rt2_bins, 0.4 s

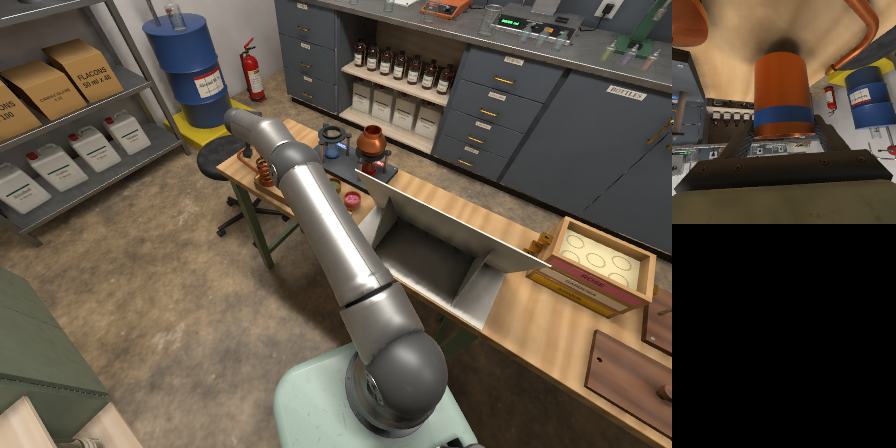R 905 37 116, 69 -38 -62, 48 88 -1, 79. Base. Head -21 53. Camera 2 123 704, 56 -22 -80, -36 -93 0

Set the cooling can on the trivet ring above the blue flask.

0 104 81 172 128 129 107 96 128 128 128 128 128
